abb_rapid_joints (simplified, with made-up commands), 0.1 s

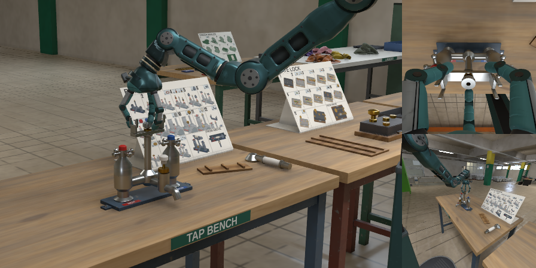R joints -5 42 74 22 -82 149, 638 92 1082, 0 0 -100, -76 -64 0, 66, tips 0 -41 153, 36 21 152, -36 21 153. Torso joints 825. Base. Camera -235 1568 1465, 41 -88 -24, -90 -43 1
MoveAbsJ [-5.3,42.2,73.5,21.7,-81.8,148.6], v10, fine, tool0;
g_MoveTo 66.1;
Set_thumb [0.0,-41.2,152.5];
Set_index [36.2,20.9,152.3];
Set_middle [-35.6,20.6,152.8];
Set_torso [825.1];
Set_base [0.0,0.0,0.0];

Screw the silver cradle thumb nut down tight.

MoveAbsJ [-2.0,42.4,73.3,23.5,-82.7,145.9], v200, fine, tool0;
g_MoveTo 66.3;
Set_thumb [0.0,-40.9,152.5];
Set_index [36.2,21.1,152.3];
Set_middle [-35.7,20.7,152.7];
Set_base [0.1,0.0,0.0];
